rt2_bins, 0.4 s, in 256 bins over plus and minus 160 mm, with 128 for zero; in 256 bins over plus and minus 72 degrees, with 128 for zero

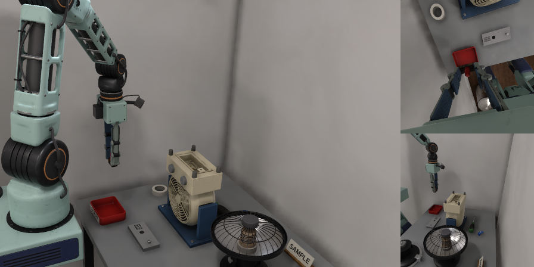R 283 236 216, 0 0 -100, 1 -100 0, 35. Base. Camera -111 -945 841, 47 79 -40, 87 -48 7

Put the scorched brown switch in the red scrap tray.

0 118 134 63 128 128 128 203 128 128 128
